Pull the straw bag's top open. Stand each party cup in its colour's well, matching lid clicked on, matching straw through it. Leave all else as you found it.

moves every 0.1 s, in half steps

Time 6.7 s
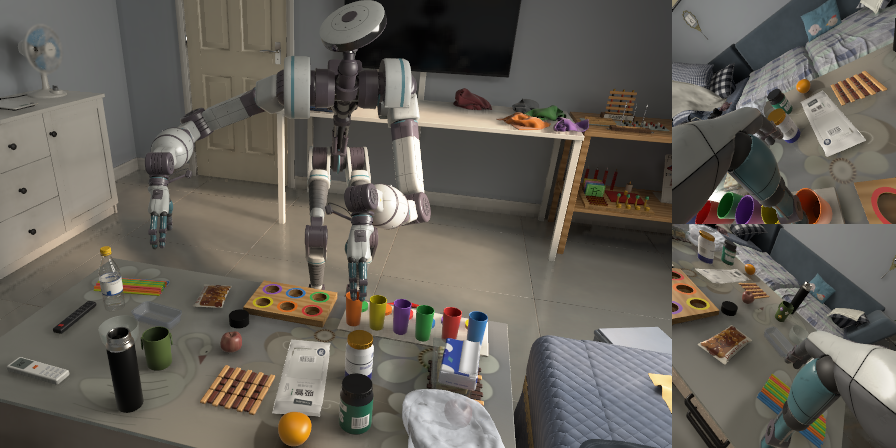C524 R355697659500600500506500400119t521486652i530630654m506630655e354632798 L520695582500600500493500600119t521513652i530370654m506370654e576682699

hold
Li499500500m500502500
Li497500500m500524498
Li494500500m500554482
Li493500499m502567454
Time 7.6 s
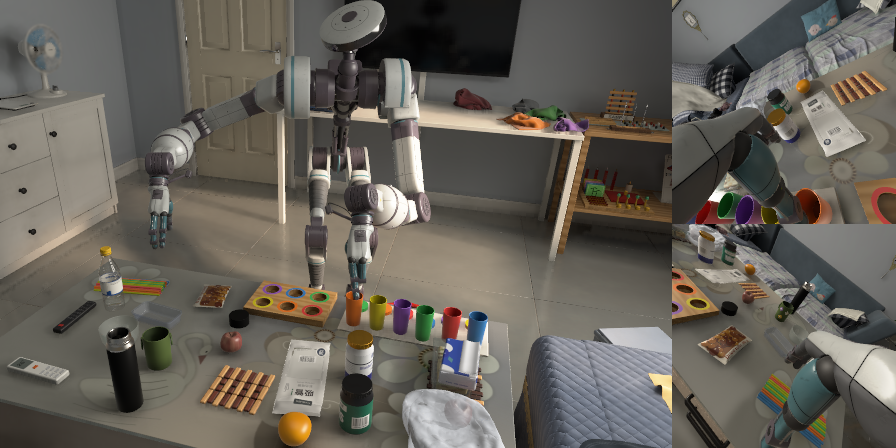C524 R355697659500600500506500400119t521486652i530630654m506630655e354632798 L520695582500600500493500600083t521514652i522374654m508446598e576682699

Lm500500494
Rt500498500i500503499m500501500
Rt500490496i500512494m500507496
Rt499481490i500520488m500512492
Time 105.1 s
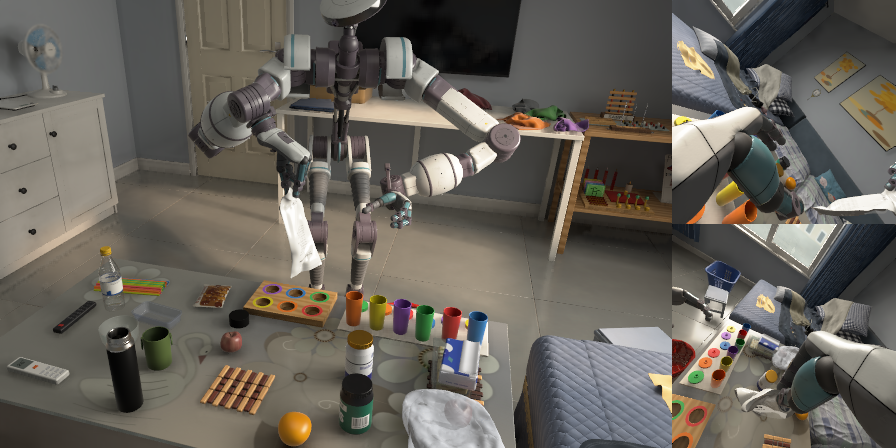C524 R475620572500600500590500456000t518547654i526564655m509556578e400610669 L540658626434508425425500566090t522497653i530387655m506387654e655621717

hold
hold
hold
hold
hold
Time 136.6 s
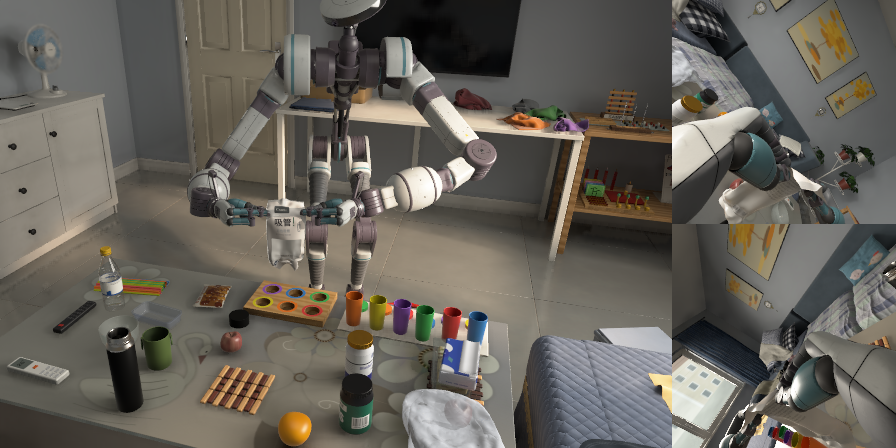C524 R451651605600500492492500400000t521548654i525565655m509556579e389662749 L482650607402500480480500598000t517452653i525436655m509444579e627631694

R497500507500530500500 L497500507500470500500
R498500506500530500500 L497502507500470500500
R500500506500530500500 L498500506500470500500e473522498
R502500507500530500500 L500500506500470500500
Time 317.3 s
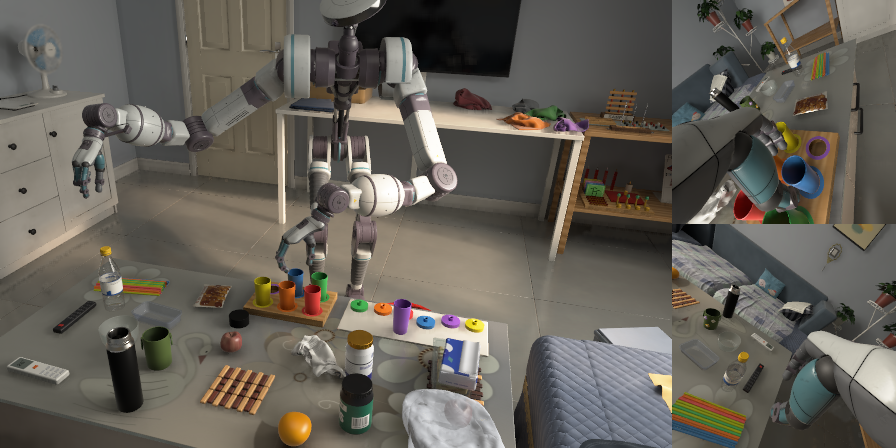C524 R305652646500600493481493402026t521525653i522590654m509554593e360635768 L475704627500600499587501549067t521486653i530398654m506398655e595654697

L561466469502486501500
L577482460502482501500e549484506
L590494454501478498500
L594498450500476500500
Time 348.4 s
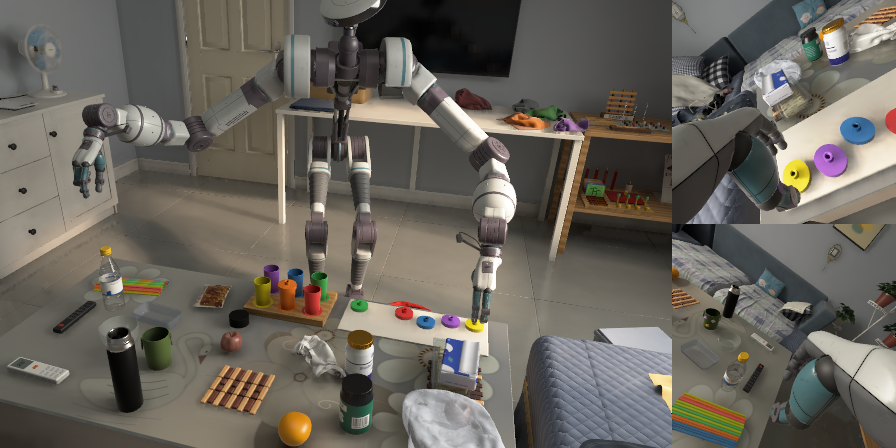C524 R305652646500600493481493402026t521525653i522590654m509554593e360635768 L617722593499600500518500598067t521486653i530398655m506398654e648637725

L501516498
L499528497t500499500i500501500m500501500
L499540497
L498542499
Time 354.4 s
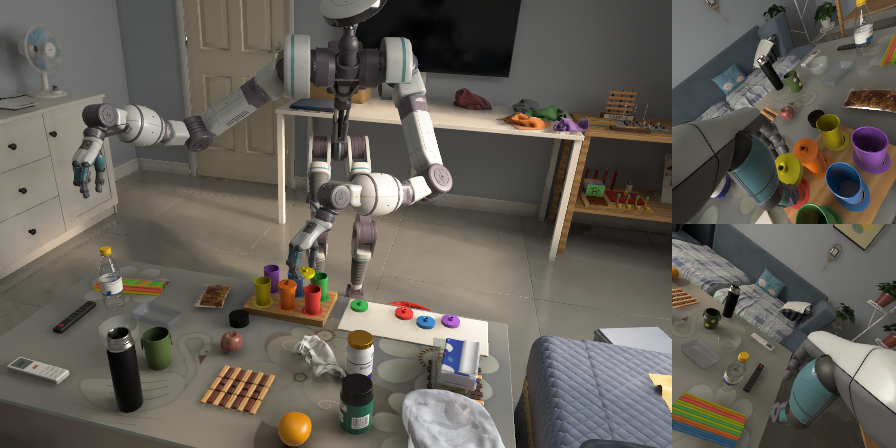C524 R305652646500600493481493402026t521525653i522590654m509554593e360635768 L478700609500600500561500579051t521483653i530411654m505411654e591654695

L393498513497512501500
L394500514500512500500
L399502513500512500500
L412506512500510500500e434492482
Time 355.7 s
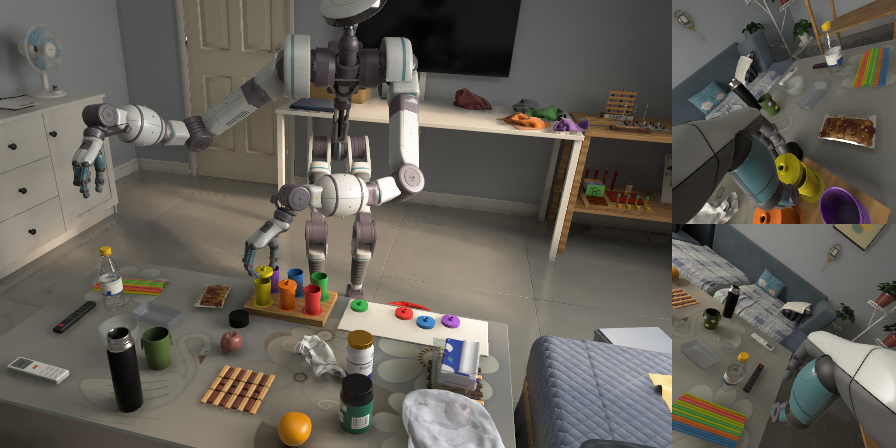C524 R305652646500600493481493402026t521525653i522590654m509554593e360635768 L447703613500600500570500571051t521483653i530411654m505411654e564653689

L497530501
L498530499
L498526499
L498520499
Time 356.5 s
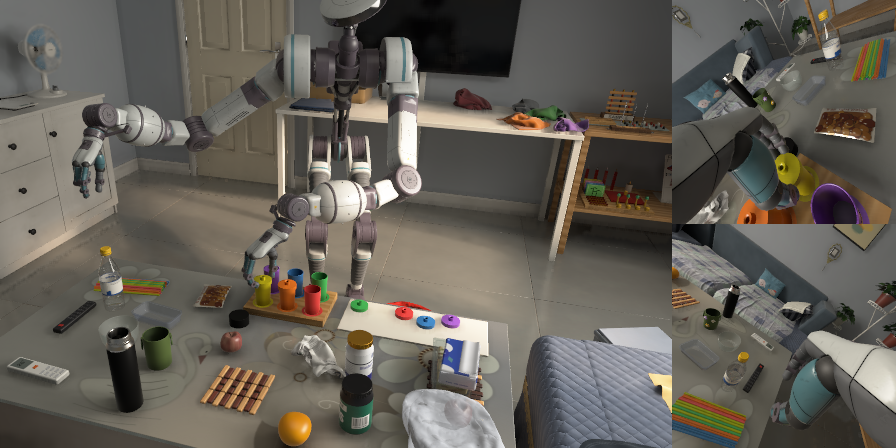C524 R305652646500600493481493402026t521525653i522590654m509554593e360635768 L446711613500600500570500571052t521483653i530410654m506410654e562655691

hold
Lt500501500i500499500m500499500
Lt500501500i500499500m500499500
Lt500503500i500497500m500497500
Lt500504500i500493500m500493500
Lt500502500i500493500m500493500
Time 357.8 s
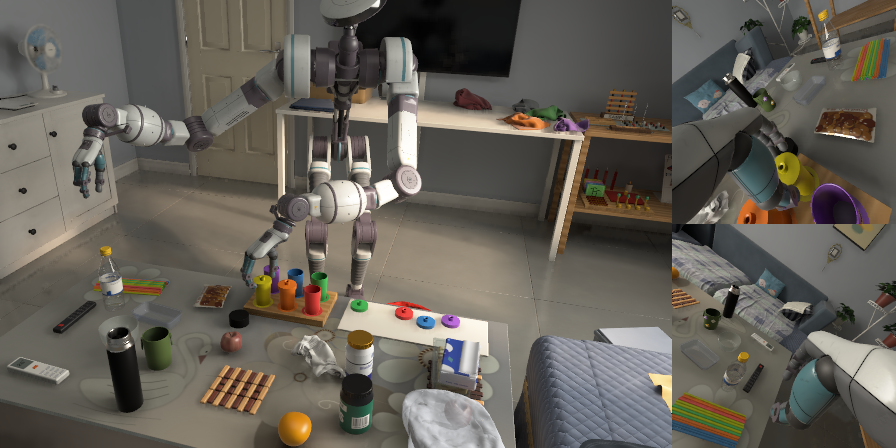C524 R305652646500600493481493402026t521525653i522590654m509554593e360635768 L446711613500600500570500571062t521484653i530401654m505401654e562655691

L502490501
L502482501
L501478503
L502480505
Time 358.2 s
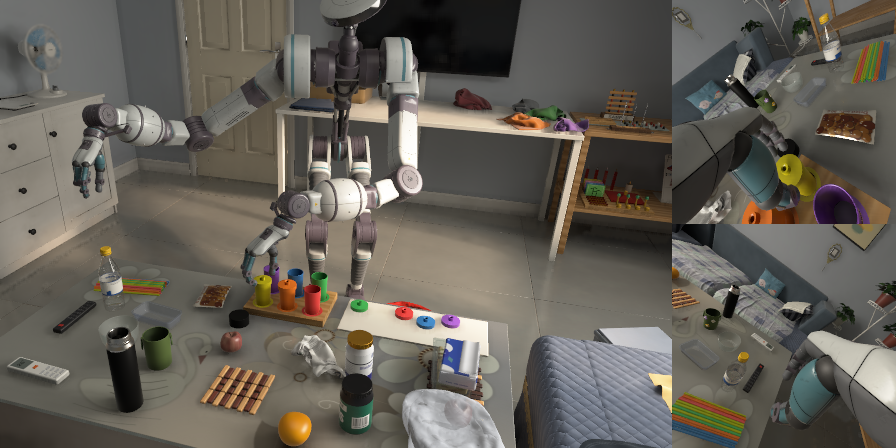C524 R305652646500600493481493402026t521525653i522590654m509554593e360635768 L446708613499600500570501571062t521484653i530401654m505401654e563655691

L504486506
hold
hold
hold
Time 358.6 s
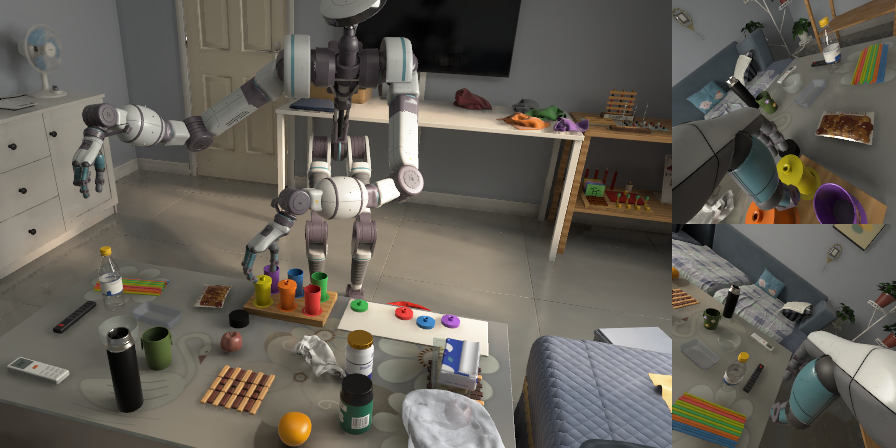C524 R305652646500600493481493402026t521525653i522590654m509554593e360635768 L447706614500600500570500571062t521484653i530401654m505401654e564655691

Lt500496500i500503500m500504500
Lt500493500i500507500m500507500
Lt500490500i500510500m500510500
Lt500489500i500511500m500511500
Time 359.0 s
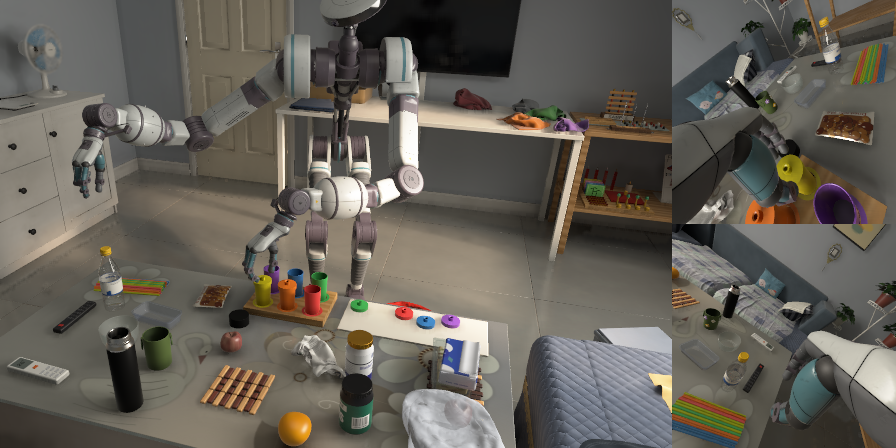C524 R305652646500600493481493402026t521525653i522590654m509554593e360635768 L447706614500600500570500571046t521476653i530409655m505410654e564655691

Lt500489500i500511500m500511500
Lt500490500i500507500m500505500
Lt500496500i500505500m500505500
Lt500497500i500504500m500504500
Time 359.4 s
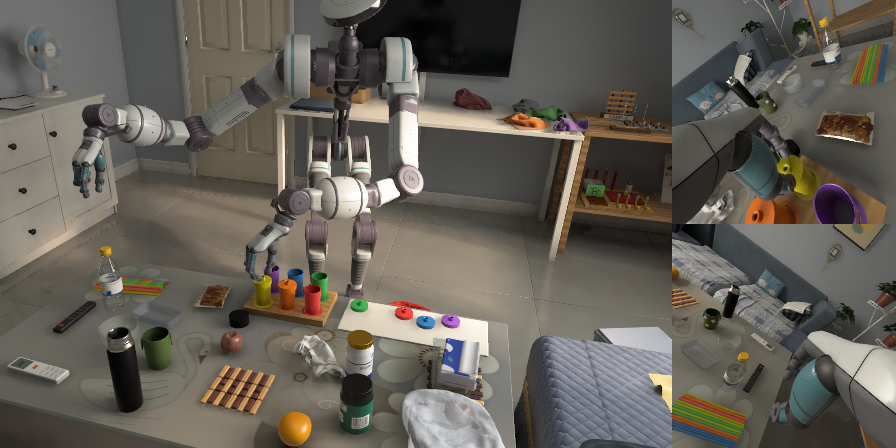C524 R305652646500600493481493402026t521525653i522590654m509554593e360635768 L447706614500600500570500571027t522466653i530419655m505418655e564655691

Lt500500499i500501500m500501500
Lt500495499i500503499m500501499
Lt500498500i500501500m500501500
Lt500499500i500501500
Lt500497500i500503500m500502500
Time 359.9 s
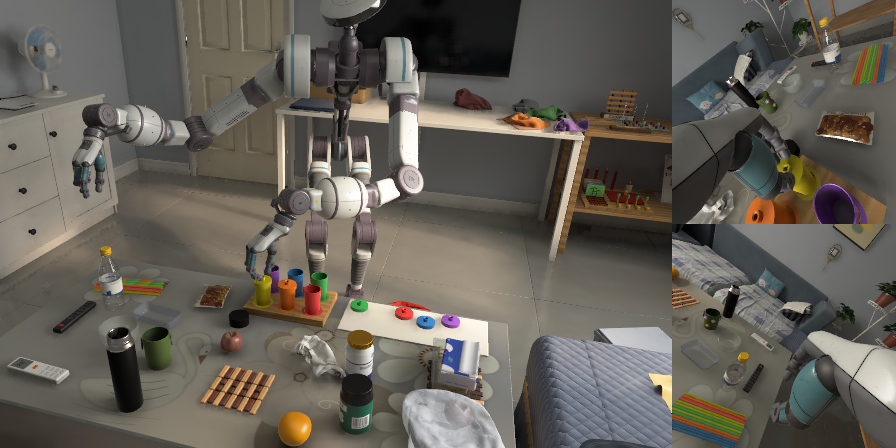C524 R305652646500600493481493402026t521525653i522590654m509554593e360635768 L447706614500600500570500571021t522463653i530422654m505421654e564655691

Lt500501500i500499500m501500500
L500502500t500500501i500499500
L500510500t500501500m500499500
L500518500e501500498
L500526500
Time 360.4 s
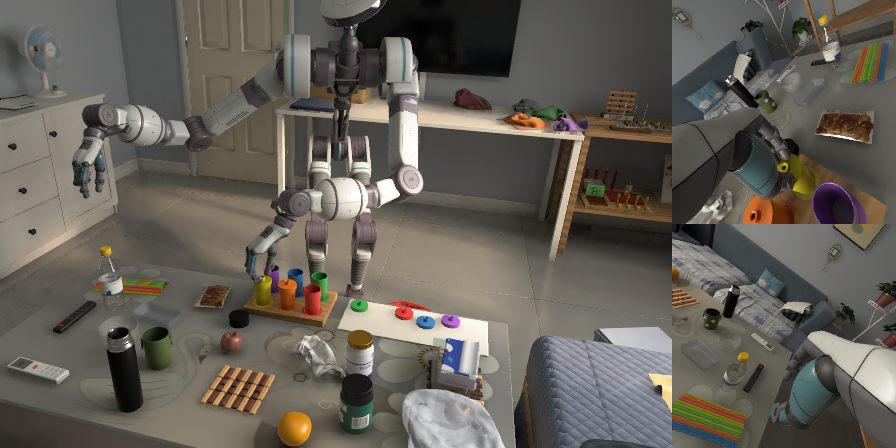C524 R305652646500600493481493402026t521525653i522590654m509554593e360635768 L447708614500600500570500571022t522463653i530421654m506421654e564655691

L500526500
L502532501
L502534501t500497500
Lt500494499i500502499m500501499
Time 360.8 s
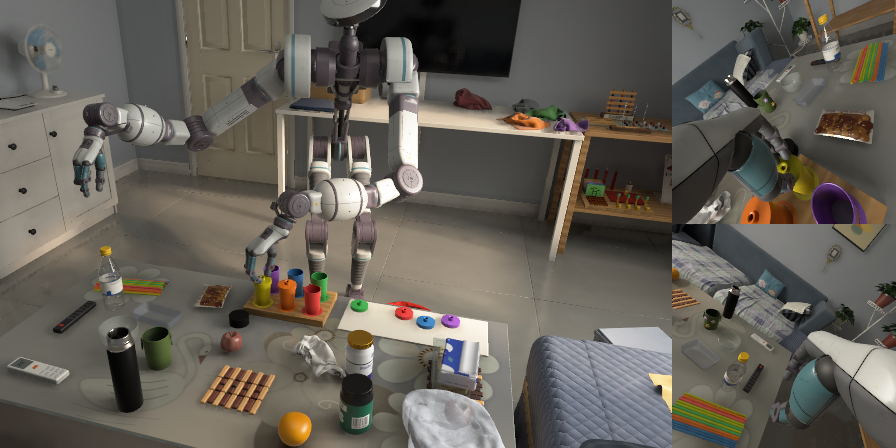C524 R305652646499600493481493402026t521525653i522590654m509554593e360635768 L446709614499600500570500571023t521464653i530421654m506421654e563655691

Lt501490498i500505499m500503499
hold
hold
L503526499t502492499
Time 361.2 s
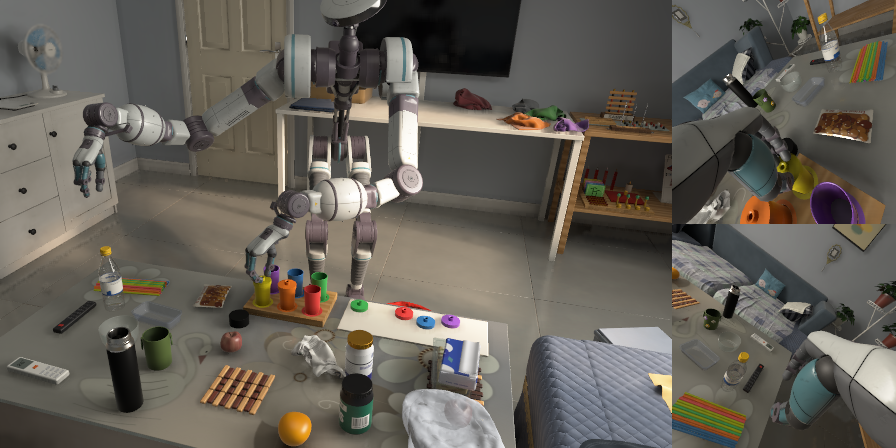C524 R305652646500600493481493402026t521525653i522590654m509554593e360635768 L446709614500600501570500571018t520463652i530424653m506423653e563655691

L503516499
L505496498
L510474497t501494499
L525456496497498501500t500504501i500494501m500494501
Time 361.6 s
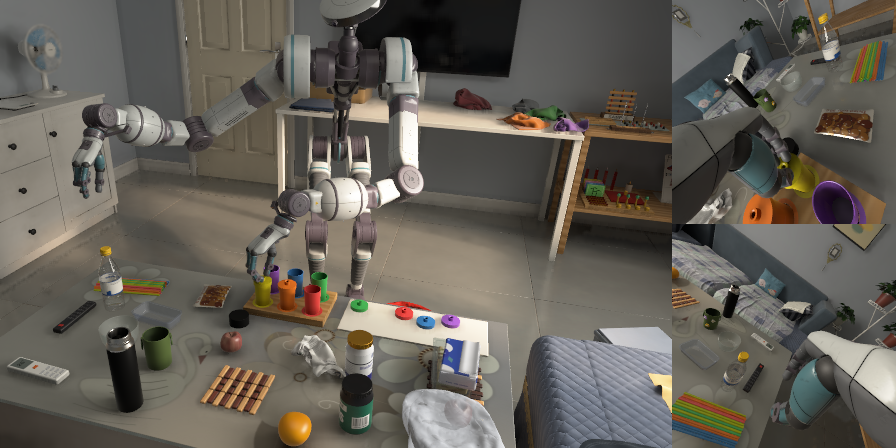C524 R305652646500600493481493402026t521525653i522590654m509554593e360635768 L447707614500600500570500571011t522456651i530426653m506423653e565655690

L546452498497494501500t499520502i500481502m500483502
L572466495500490500500t499529502i500474501m500482501e563498504
L592484494500488500500i500479500m500482500e575500511
L603494492500488500500t500514500m500488500
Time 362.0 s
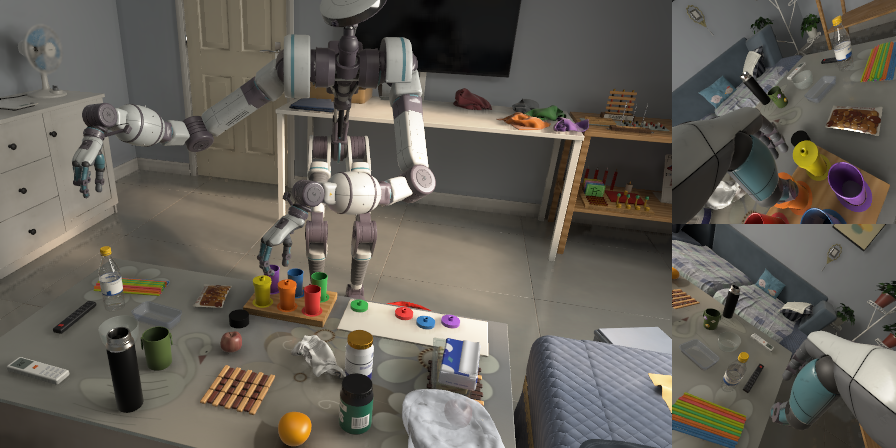C524 R305652646500600493481493402026t521525653i522590654m509554593e360635768 L461699613500600499566501575057t521481654i530402655m506405655e577655692

L612500493502486501500m500493500
L614502493503486499500
L614502491501486498500e581498528
L612502491501486498500e581494528
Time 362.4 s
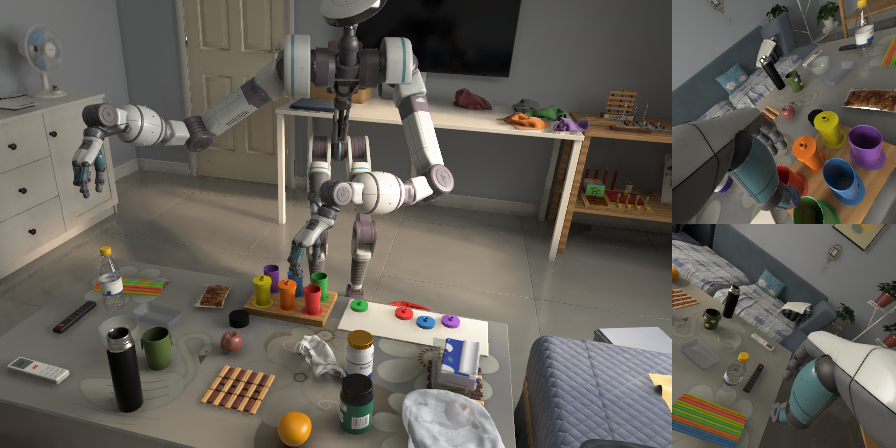C524 R305652646500600493481493402026t521525653i522590654m509554593e360635768 L485699612500600499558501582068t521486653i530398654m506398655e595655698

L614502491500484500500e580492532
L612500493500486500500
L612500493500486500500
L614502493503486499500
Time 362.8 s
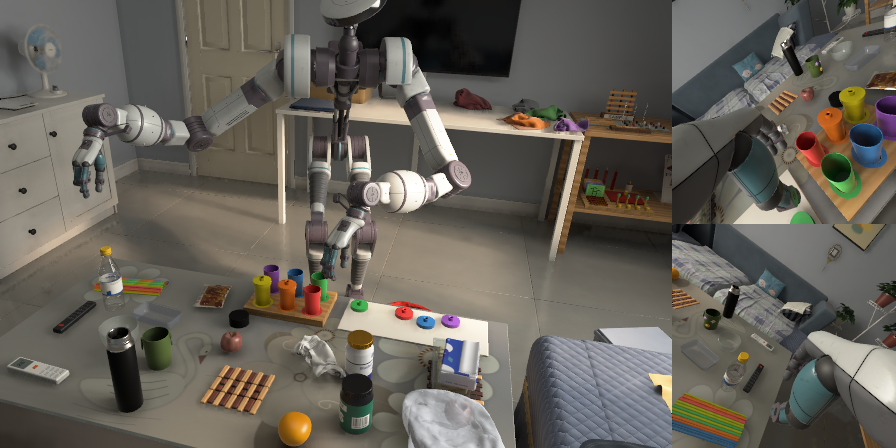C524 R305652646500600493481493402026t521525653i522590654m509554593e360635768 L510699610499600499548501587068t521486653i530398654m506398655e611654706

L614502491503486499500
L612504491501486498500e568480534
L609510494500486500500e564480535
L603522494500488500500e557484536
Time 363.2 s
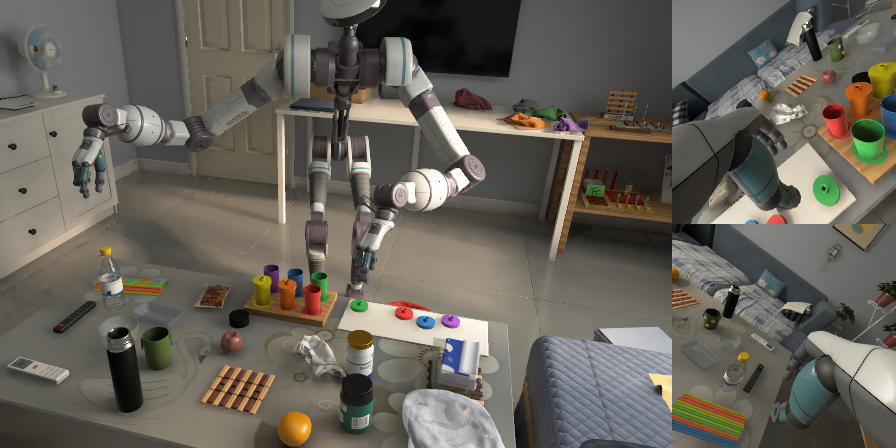C524 R305652646500600493481493402026t521525653i522590654m509554593e360635768 L534700608500600500539501592068t521486653i530398654m506398655e626650713

L596538493500492500500
L588558492500496500500
L579570493
L568570495
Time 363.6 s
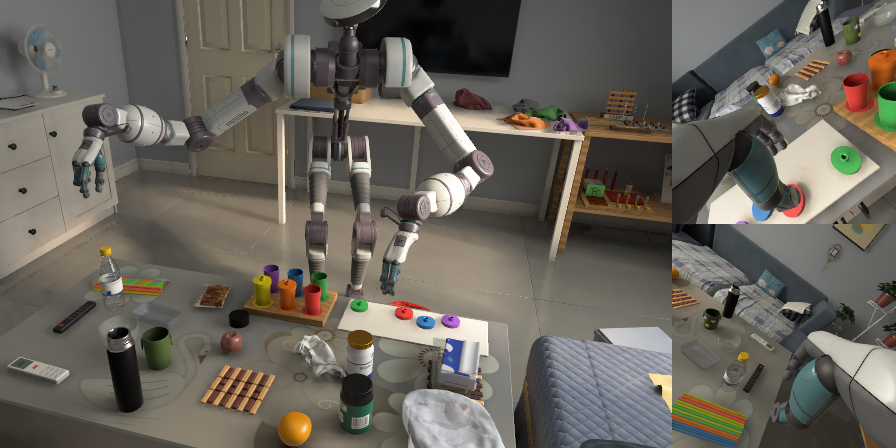C524 R305652646500600493481493402026t521525653i522590654m509554593e360635768 L553711607499600500536501593068t521486653i530398654m506398655e634648721

L557562496
L542544496
L528530500
L513516500
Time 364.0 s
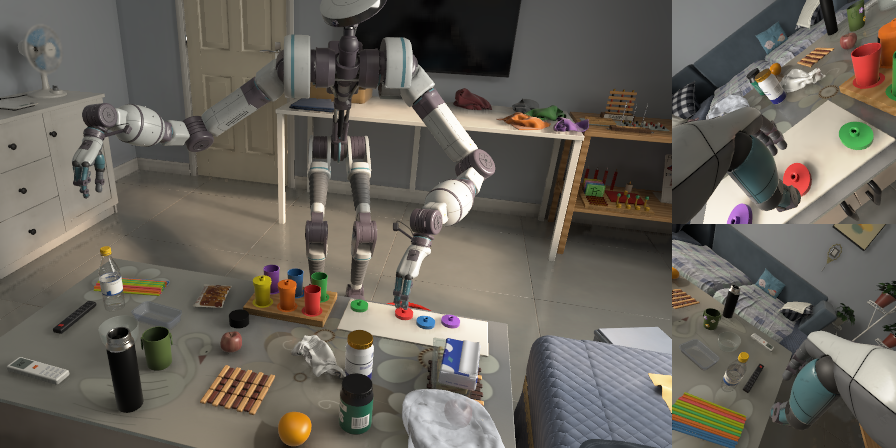C524 R305652646500600493481493402026t521525653i522590654m509554593e360635768 L562721606499600500536501593068t521486653i530398654m506398655e636648724

hold
hold
hold
L498510499
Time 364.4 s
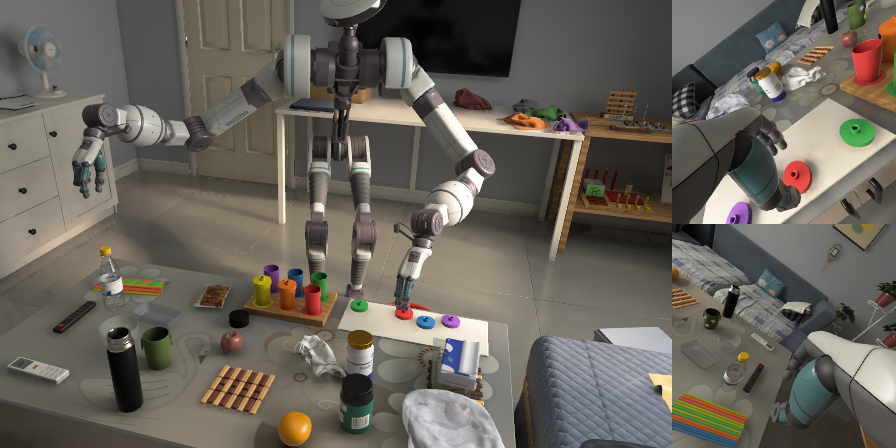C524 R305652646500600493481493402026t521525653i522590654m509554593e360635768 L563722606500600499536501593068t521486653i530398654m506398655e636649724

L498522499t500499500i500501500m500501500
L498536499
L501542498e486508497
L498538499e488506498
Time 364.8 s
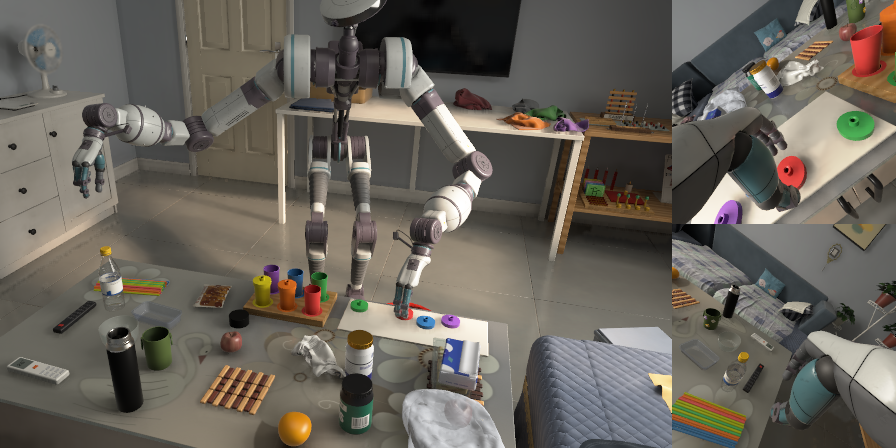C524 R305652646500600493481493402026t521525653i522590654m509554593e360635768 L563730606500600500535500593066t521486653i530399654m506399655e634650724

L498530499e490508498
L500524500
L502516501
L500506500
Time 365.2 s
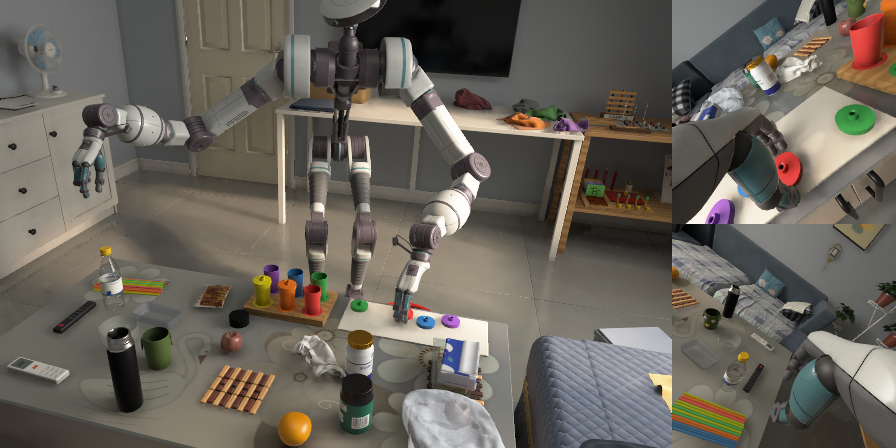C524 R305652646500600493481493402026t521525653i522590654m509554593e360635768 L563734606500600500535501593066t521485653i530399654m506399654e632652724

hold
Lt500499500i500502500m500502500
Lt500495500i500505500m500505500
Li500505500
Li500505500m500505500
Lt501496500i500505500m500505500
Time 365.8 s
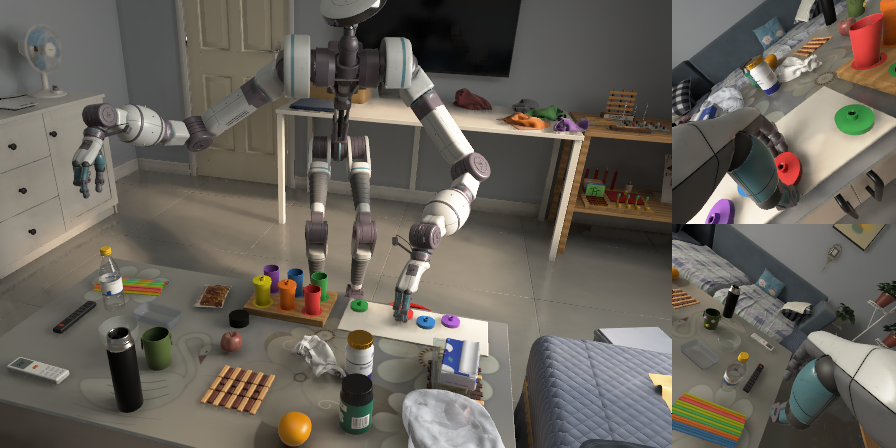C524 R305652646500600493481493402026t521525653i522590654m509554593e360635768 L563733606500600500535500593059t521484653i530404654m506404654e632652724

Lt501495500i500505500m500505500
Li500505500m500505500
Lt501500500i500499500m500505500
Li500499500m500505500
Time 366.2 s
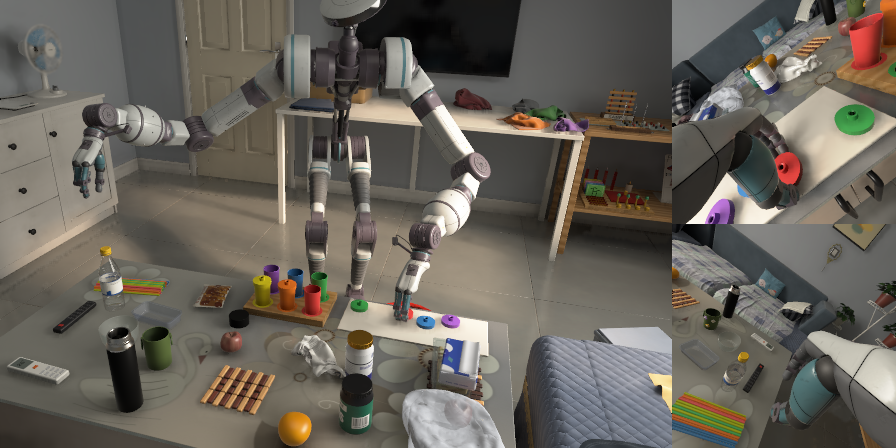C524 R305652646500600493481493402026t521525653i522590654m509554593e360635768 L563733606500600500536500593054t521483654i530408655m506409655e632652724

Lt501497500i500502500m500500499
L500504500t501492499i500505499m500500499
Lt501488499i500507499m500501499
Lm500503500
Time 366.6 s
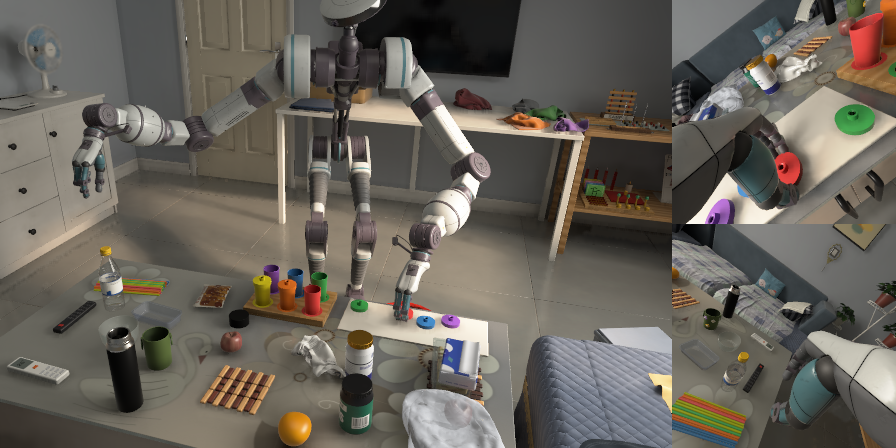C524 R305652646500600493481493402026t521525653i522590654m509554593e360635768 L563733606500600500536500593053t521482653i530409654m506409654e632652724

hold
Lt500489499
Li499506499m500503499
hold
L500502500
L500492500
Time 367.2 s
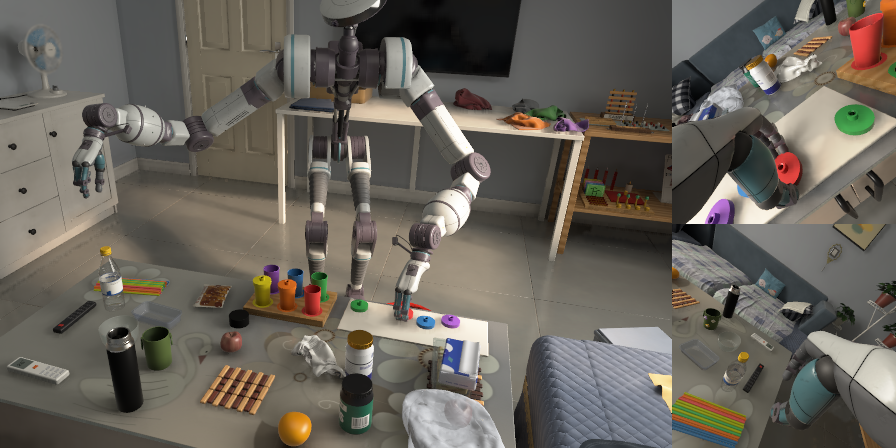C524 R305652646500600493481493402026t521525653i522590654m509554593e360635768 L562733606500600500536500593052t521482653i529409654m505410654e632652724

L498478499
L490456498
L481438499
L468422499
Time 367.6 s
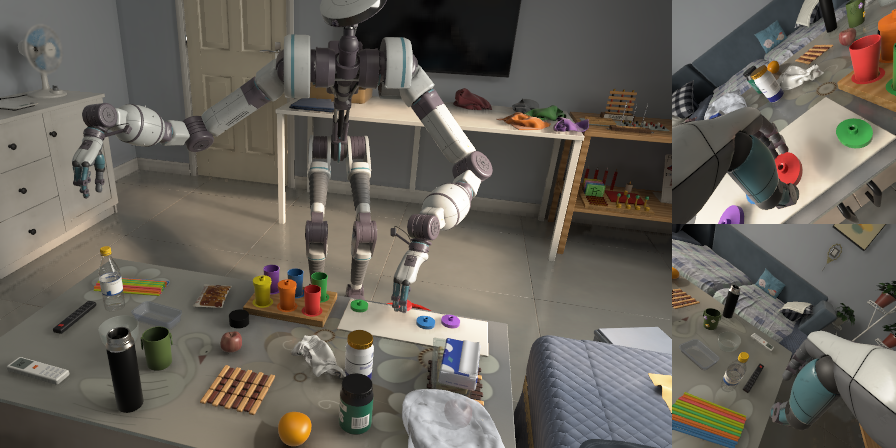C524 R305652646500600493481493402026t521525653i522590654m509554593e360635768 L560723606500600499535501593052t521482653i529409654m505410654e634650724

L458416499
L445416499e492490471
L439422498e485490465
L431434496501504498500
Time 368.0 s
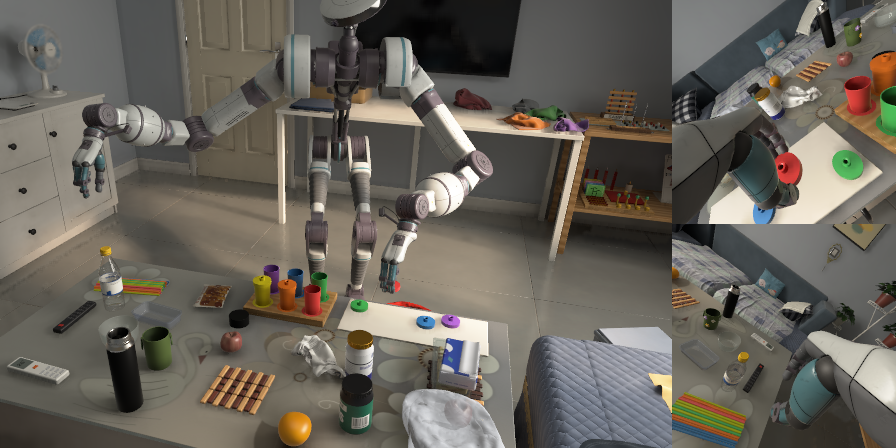C524 R305652646500600493481493402026t521525653i522590654m509554593e360635768 L548706605500600499536501593052t521482653i529409654m505410654e633648719

L422452497501510498500
L412470495500516500500
L405484497502518501500
L399494496502520501500
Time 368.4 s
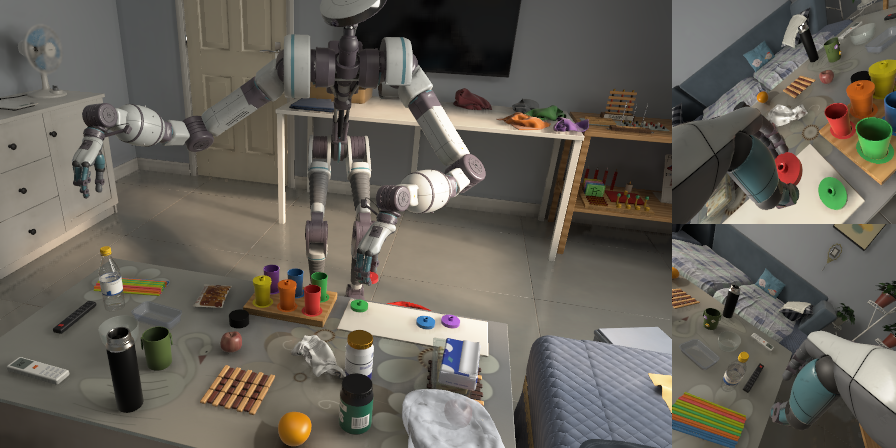C524 R305652646500600493481493402026t521525653i522590654m509554593e360635768 L529700605500600500546500589052t521482653i529409654m505410654e624649710

L397498496500522500500e444504456
L397500496499522502500e442500455
L400500495499522502500e440500456
L399500496500522500500e437500457
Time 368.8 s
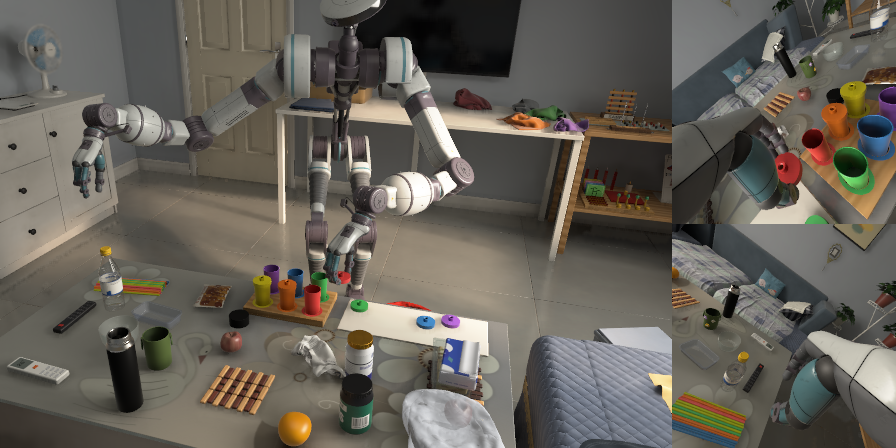C524 R305652646500600493481493402026t521525653i522590654m509554593e360635768 L507700604500600500560500580052t521482653i529409654m505410654e611650700

L403502496500520500500
L416504496499518502500
L432508498499514502500
L456506498499510502500
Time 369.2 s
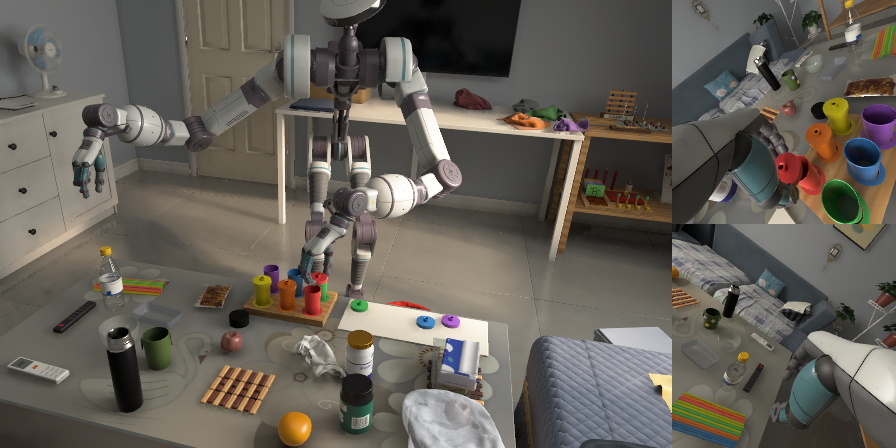C524 R305652646500600493481493402026t521525653i522590654m509554593e360635768 L490701603500600500569500572052t521482653i529409654m505410654e598650693

L477508500500506500500
L492506499
hold
L500500500
hold
L500502500
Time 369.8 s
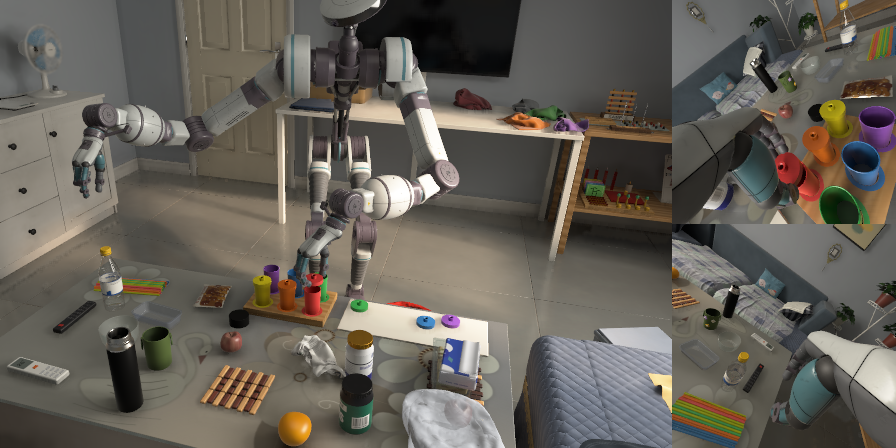C524 R305652646500600493481493402026t521525653i522590654m509554593e360635768 L488702603500600500571500571052t521482653i529409654m505410654e595650692

L498510499
L498520499
L496528499
L496532499
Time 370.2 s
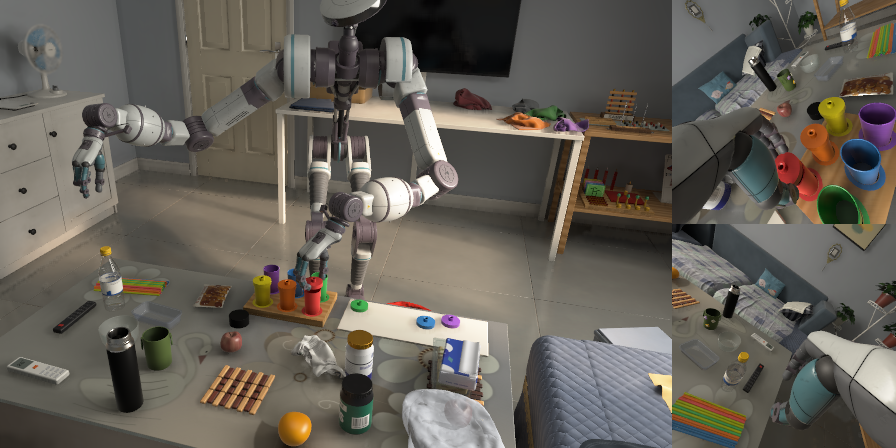C524 R305652646500600493481493402026t521525653i522590654m509554593e360635768 L488706603500600500571500571052t521482653i529409654m505410654e594651693

L498528499
L500520500
L501512498
L500510500t500492499i500505499
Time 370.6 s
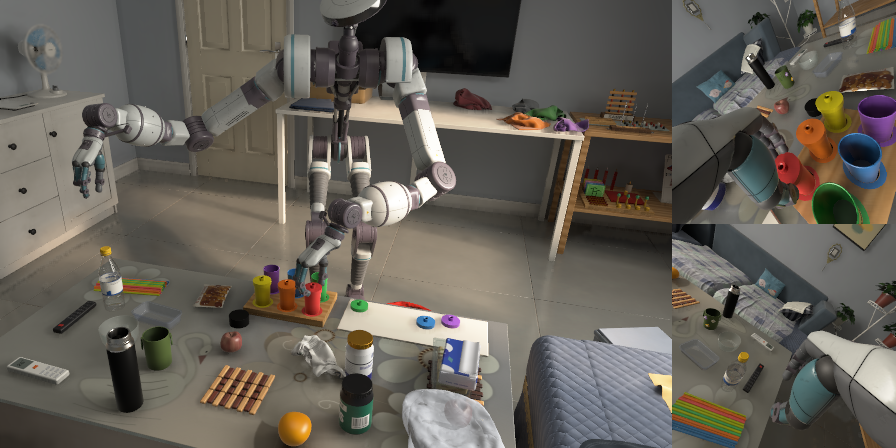C524 R305652646500600493481493402026t521525653i522590654m509554593e360635768 L487711602500600500571500571052t521482653i529409654m505410654e593652694

Lt500497500i500502500m500501500
Lt500501500i500499500m500499500
hold
Lt500501500i500499500m500499500
Lt500501500i500499500m500499500
Lt500503500i500497500m500496500
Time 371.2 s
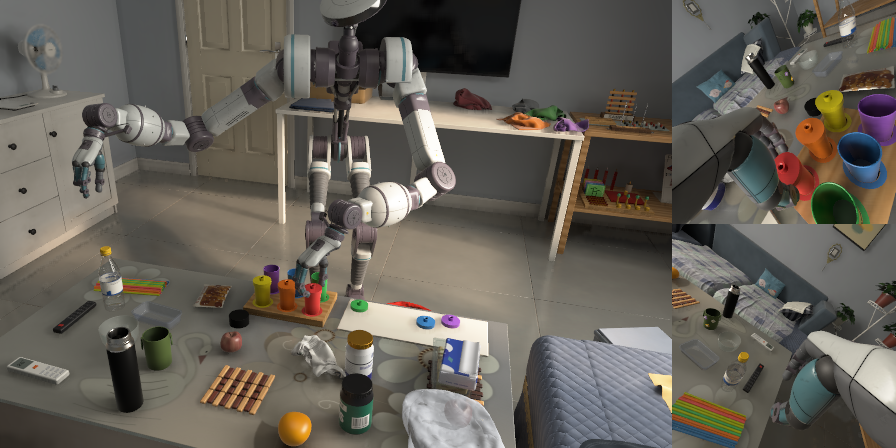C524 R305652646500600493481493402026t521525653i522590654m509554593e360635768 L487711603500600500571500571056t521484653i530407654m505408654e593653694

Lt500504500i500495500m500495500
Lt500503500i500496500
Lt501500500i500497500m500495500
Lt501497500i500498500
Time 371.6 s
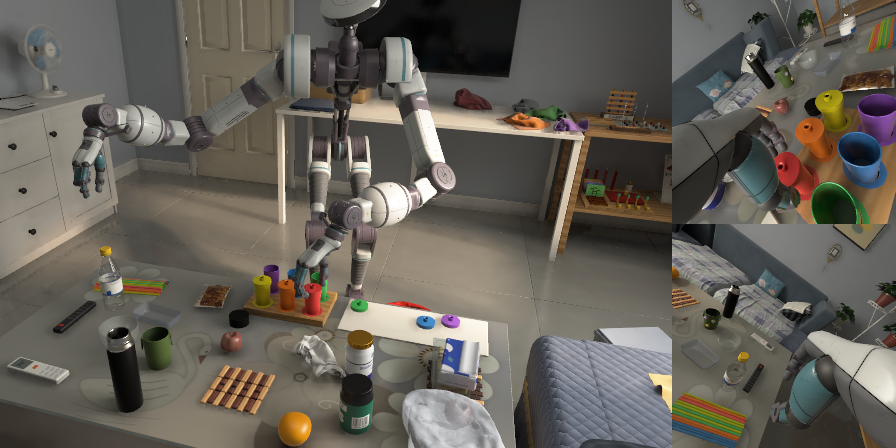C524 R305652646500600493481493402026t521525653i522590654m509554593e360635768 L487711603500600500571500571064t521487653i530402654m505402654e593653694

Lm501498500
hold
hold
L500494500t500499500
L500488500
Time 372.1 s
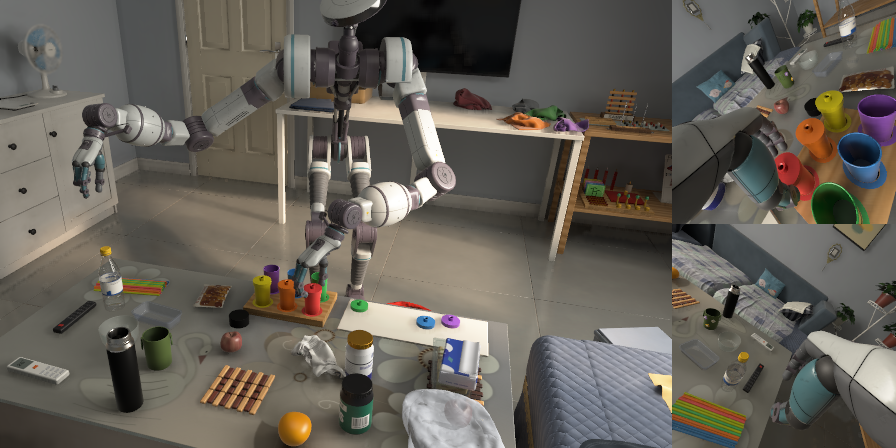C524 R305652646500600493481493402026t521525653i522590654m509554593e360635768 L487711603500600500571500571062t521484653i530401654m506401654e593653694

L502482501
L501480503e510492495
L501482503e510492495
L502486505
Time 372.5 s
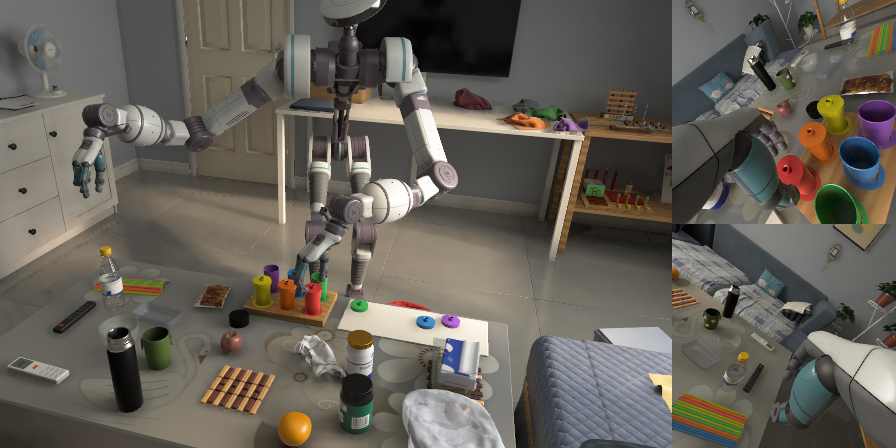C524 R305652646500600493481493402026t521525653i522590654m509554593e360635768 L488707603500600500571500571062t521484653i530401654m506401654e595651693

hold
hold
L500500500t500498500i500502500m500502500
Lt500495500i500505500m500505500
Lt500491500i500508500m500508500
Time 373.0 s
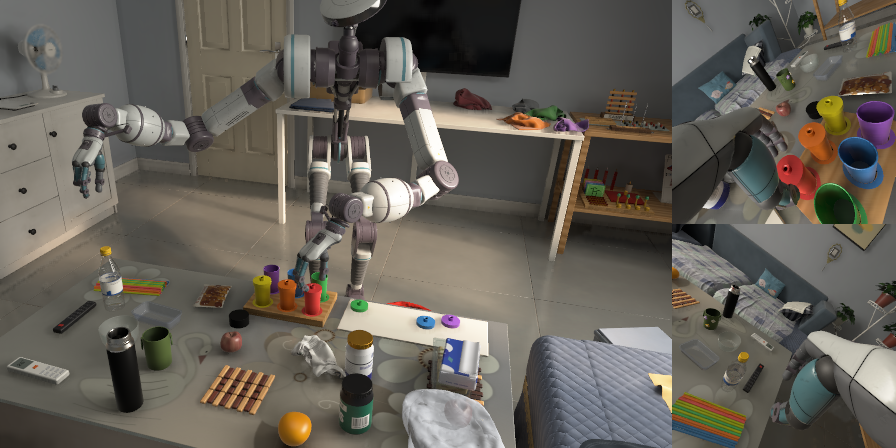C524 R305652646500600493481493402026t521525653i522590654m509554593e360635768 L488706603500600500571500571059t522482653i530403654m506403654e595651693

Lt500489500i500510500m500510500
Lt500489500i500511500m500511500
Lt500490500i500511500m500511500
Lt500491500i500504500m500505500
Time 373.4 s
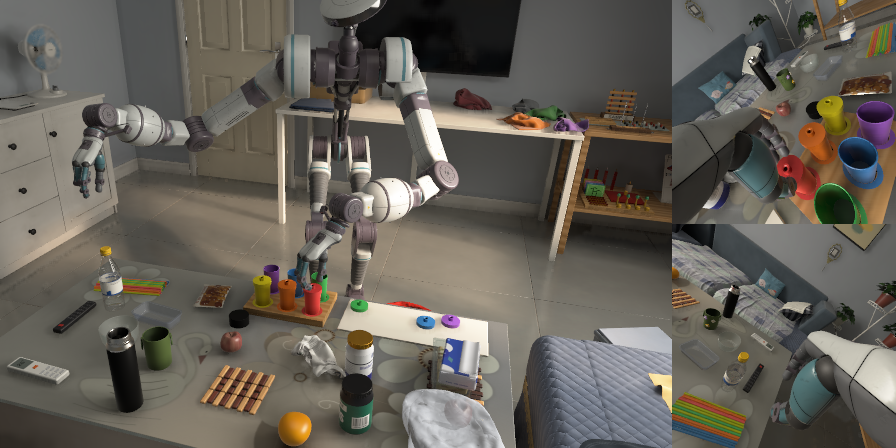C524 R305652646500600493481493402026t521525653i522590654m509554593e360635768 L488706603500600500571500571033t522470653i530416654m506416655e595651693

Lt500497500i500504500m500505500
Lt500496500i500503500
Lt500499500i500502500m500502500
Lm500501500
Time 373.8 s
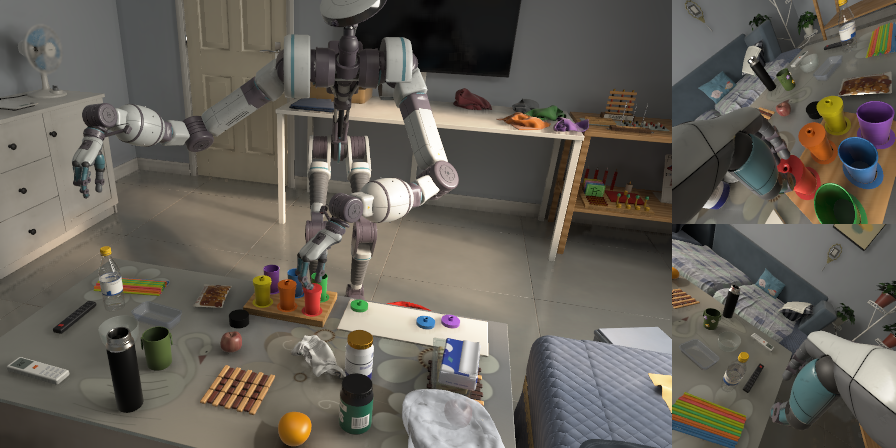C524 R305652646500600493481493402026t521525653i522590654m509554593e360635768 L488706603500600500571500571023t522464653i530420654m506421655e595651693

Lt500498500i500501500m500501500
Lt500499500
L500506500
L500514500
L500524500
L500528500m500499500
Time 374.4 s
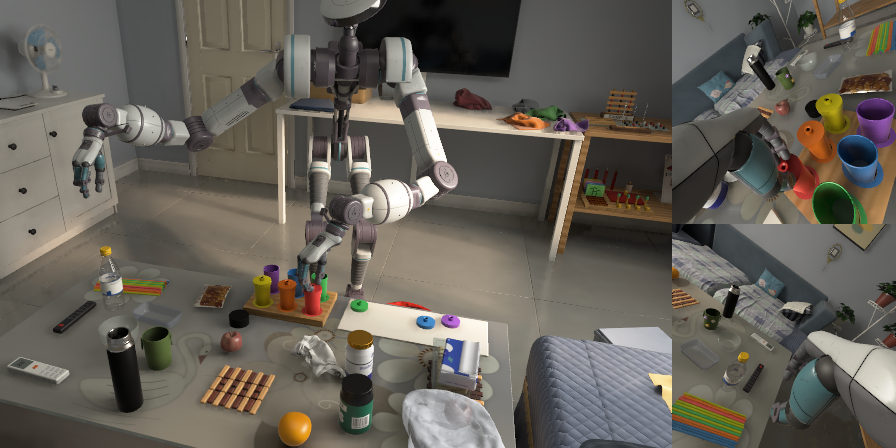C524 R305652646500600493481493402026t521525653i522590654m509554593e360635768 L488708603500600500571500571022t522464654i530422654m506422654e595652693

L500530500
L500534500t499499500
L502536501i500499501
hold
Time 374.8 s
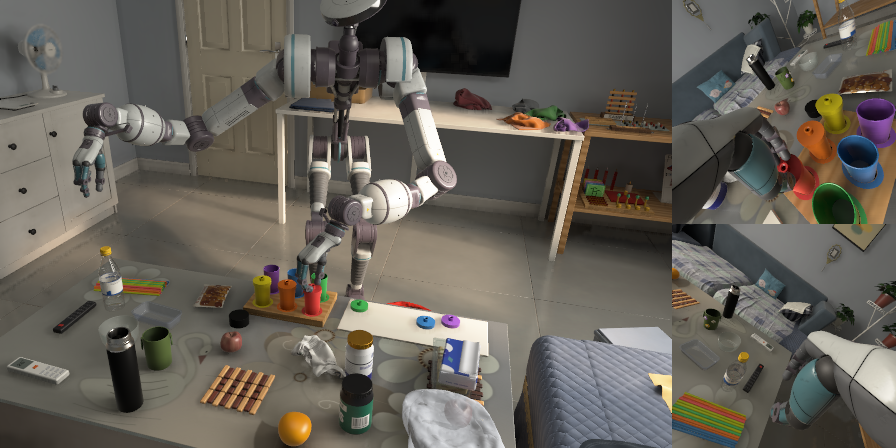C524 R305652646500600493481493402026t521525653i522590654m509554593e360635768 L488708603500600501571499571022t522464653i530422654m506421654e594652693

Li501498501
Lt499498500i501497501
hold
L503528503t499497499i500496500
L503518503
L504500501i500496501
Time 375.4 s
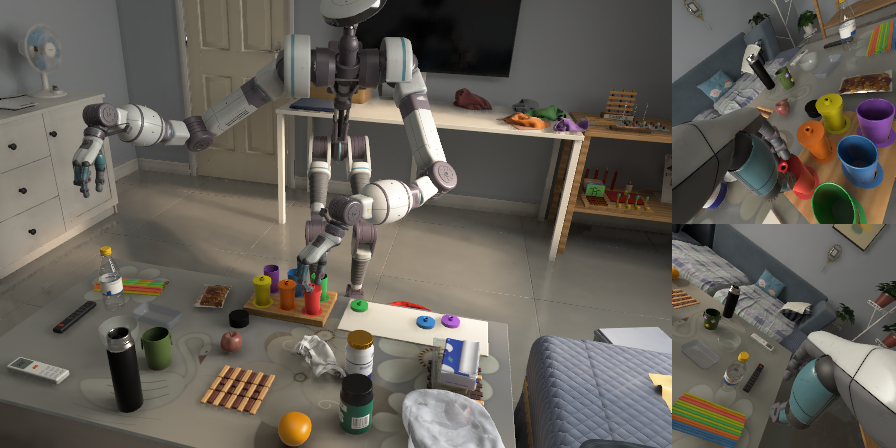C524 R305652646500600493481493402026t521525653i522590654m509554593e360635768 L488708603500600501571499571022t522463653i530421654m506420654e594652693

L507478503497498501500t499501500i500494501m500498500
L521458506497492501500t499506501i500491501m500494500
L540452513498486499500t500510501i500492500m500491500
L565468520500478500500t501512500i500492499m500490500e555500529
